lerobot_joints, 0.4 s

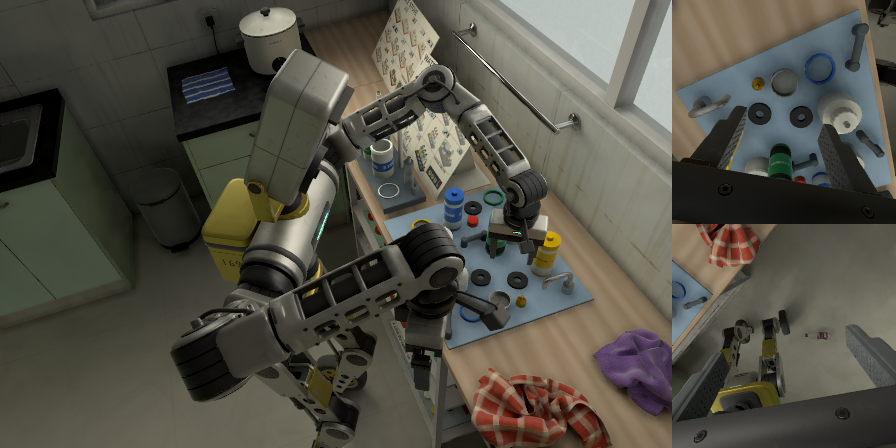R joints -16 138 43 92 -42 102 -147, 368 -270 479, 0 0 -100, 0 -100 0, 110. L joints 119 22 -126 84 -59 71 -45, 499 122 229, 0 0 -100, -100 6 0, 68. Torso joints 446. Base. Camera 412 -639 1158, -26 63 -74, 96 26 -12
{"right_j1.pos": -16.0, "right_j2.pos": 138.0, "right_j3.pos": 43.2, "right_j4.pos": 92.4, "right_j5.pos": -42.3, "right_j6.pos": 102.0, "right_j7.pos": -146.7, "right_grip.pos": 100, "left_j1.pos": 118.8, "left_j2.pos": 21.6, "left_j3.pos": -126.1, "left_j4.pos": 84.1, "left_j5.pos": -59.3, "left_j6.pos": 71.2, "left_j7.pos": -44.7, "left_grip.pos": 62, "t1.pos": 445.9, "forward.pos": 0.0, "left.pos": 0.0, "turn_left.pos": 0.0}

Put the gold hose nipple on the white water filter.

{"right_j1.pos": -16.0, "right_j2.pos": 138.0, "right_j3.pos": 43.2, "right_j4.pos": 92.4, "right_j5.pos": -42.3, "right_j6.pos": 102.0, "right_j7.pos": -146.7, "right_grip.pos": 100, "left_j1.pos": 109.6, "left_j2.pos": 19.8, "left_j3.pos": -125.6, "left_j4.pos": 72.3, "left_j5.pos": -62.6, "left_j6.pos": 69.9, "left_j7.pos": -34.6, "left_grip.pos": 28, "t1.pos": 446.1, "forward.pos": 0.0, "left.pos": 0.0, "turn_left.pos": 0.0}
